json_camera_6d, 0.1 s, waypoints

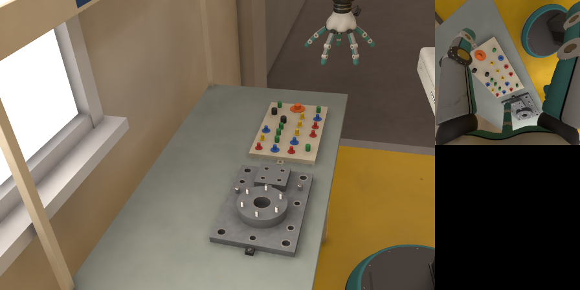R 430 -327 1600, 8 82 56, -19 57 -80, 158, tips 0 -90 147, 113 -36 129, 53 73 147, -53 73 147, -113 -36 129. Base. Camera 942, -8 -82 -56
{"arm": {"position": [0.430, -0.327, 1.600], "rotation": [0.979, 0.038, -0.201, -0.187, 0.568, -0.802], "gripper": 0.158, "thumb": [0.000, -0.090, 0.147], "index": [0.113, -0.036, 0.129], "middle": [0.053, 0.073, 0.147], "ring": [-0.053, 0.073, 0.147], "little": [-0.113, -0.036, 0.129]}, "base": [0.000, 0.000, 0.000]}

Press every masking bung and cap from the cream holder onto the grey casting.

{"arm": {"position": [0.429, -0.327, 1.599], "rotation": [0.979, 0.039, -0.200, -0.186, 0.567, -0.802], "gripper": 0.158, "thumb": [0.000, -0.090, 0.147], "index": [0.113, -0.037, 0.129], "middle": [0.053, 0.073, 0.147], "ring": [-0.053, 0.073, 0.147], "little": [-0.113, -0.037, 0.129]}, "base": [0.026, 0.055, 0.000]}
